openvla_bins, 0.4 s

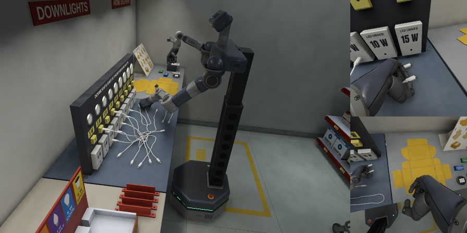R -22 -435 1822, 16 99 -3, -69 14 71, 10, tips 17 29 106, 18 65 108, 6 43 75, -10 41 66, -21 39 59. L -245 -78 1784, -12 52 85, 99 1 14, 3, tips 18 -33 107, 18 -58 108, 7 -44 74, -10 -40 66, -21 -39 59. Base. Camera 850, 8 -86 -50

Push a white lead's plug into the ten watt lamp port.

128 128 128 128 128 128 25 128 128 128 128 128 128 128 128 128 128 128 128 128 128 128 128 124 126 128 128 128 0 131 109 114 132 146 113 128 128 126 128 128 126 128 128 126 128 128 128
